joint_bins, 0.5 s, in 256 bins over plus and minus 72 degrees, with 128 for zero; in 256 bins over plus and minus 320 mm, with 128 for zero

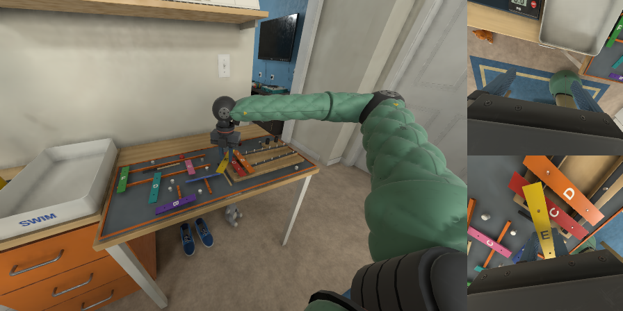R joints 103 55 -98 122 -83 88 -74, 646 -224 847, 0 0 -100, -64 -77 0, 27. L joints 154 72 -131 114 114 -103 37, 590 485 1071, 0 0 -100, 0 -100 0, 110. Torso joints 449. Base. Head -24 34. Camera 140 -34 1227, 76 -34 -56, -40 -92 0

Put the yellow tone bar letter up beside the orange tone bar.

127 145 129 125 126 131 53 0 128 128 128 128 128 128 128 255 127 128 128 128 128 128
